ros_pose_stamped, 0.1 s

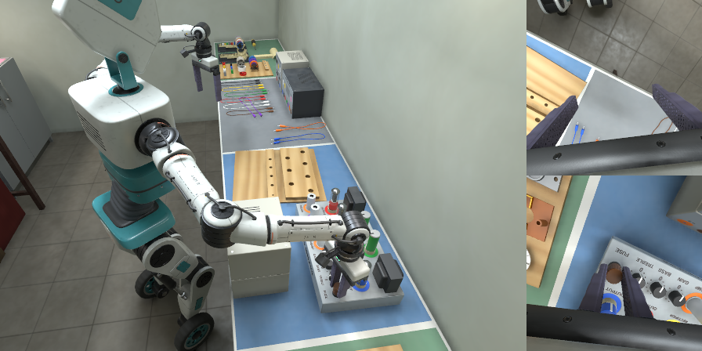R 225 -738 89, 0 0 -100, 35 94 0, 25. L 480 177 282, 0 0 -100, 0 100 0, 128. Base. Camera -259 -953 916, 52 56 -64, 72 -69 -1
right_pose: {position: {x: 0.2247, y: -0.7382, z: 0.0892}, orientation: {x: 0.178, y: 0.984, z: 0.000, w: 0.002}}
right_gripper: {position: 0.0249}
left_pose: {position: {x: 0.4797, y: 0.1768, z: 0.2824}, orientation: {x: 0.000, y: 1.000, z: 0.000, w: 0.000}}
left_gripper: {position: 0.1280}
base: {forward: 0.0000, left: 0.0000, turn_left: 0.000}

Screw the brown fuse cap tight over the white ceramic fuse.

right_pose: {position: {x: 0.2246, y: -0.7380, z: 0.0905}, orientation: {x: 0.393, y: 0.920, z: 0.000, w: 0.002}}
right_gripper: {position: 0.0000}
left_pose: {position: {x: 0.4796, y: 0.1770, z: 0.2826}, orientation: {x: 0.000, y: 1.000, z: 0.000, w: 0.000}}
